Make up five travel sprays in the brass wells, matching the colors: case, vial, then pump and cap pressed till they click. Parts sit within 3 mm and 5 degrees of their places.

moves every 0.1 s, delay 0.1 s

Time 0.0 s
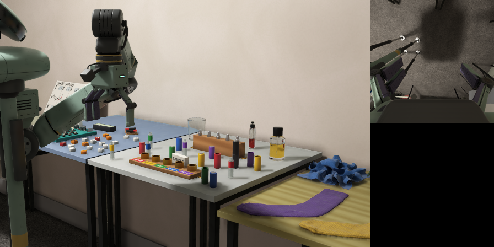C511 R456556544500600500581500441120e450537624

hold
B504499500
B513495500
B526490500
B539485500
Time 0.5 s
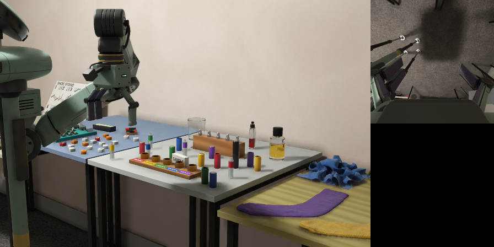C511 R458556546500600500581500441120e452537625

B548481499
B554479499
B556478499
B557478500
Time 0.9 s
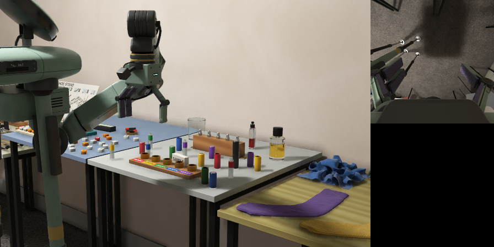C511 R478556558500600500581500441120e469537636

B554479500
B548482500
B538486499
B527490499
